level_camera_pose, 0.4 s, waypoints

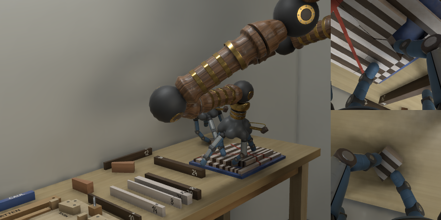R 201 554 1941, 21 97 9, -97 22 -8, 30, tips 0 -24 179, 146 0 158, 0 26 179, -146 0 158. L 231 539 1604, -14 96 26, 53 29 -80, 45, tips 0 32 178, 129 0 171, 0 -33 179, -130 0 169. Base. Camera 590, -1 21 98, 100 4 0
R550638735521597509403522492030t500500500i500500500m500500500r500500500 L558635651486596526553529420045t500500500i500500500m500500500r500500500 B500500500

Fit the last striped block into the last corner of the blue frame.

R550638736521597509403522492012t500508496i497500502m500487494r504500503 L553624647487596524553527420060t500508500i515500489m500493500r485500490
